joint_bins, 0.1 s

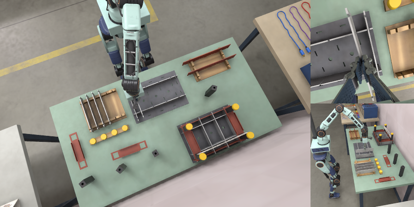R joints -5 40 -23 99 21 45 -27, 534 -104 933, 1 0 -100, -1 -100 0, 3. Torso joints 409. Base. Camera 824 -124 2031, -20 10 -98, 38 92 2

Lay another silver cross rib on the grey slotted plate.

128 129 129 128 128 127 128 0 128 128 128 128
